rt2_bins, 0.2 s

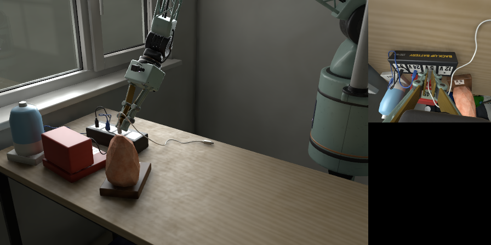R 709 509 90, 6 59 -80, -100 8 -1, 12. Base. Camera -177 1412 643, 51 -76 -40, -83 -56 1

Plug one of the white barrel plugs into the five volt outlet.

0 128 129 126 128 128 128 246 128 128 128
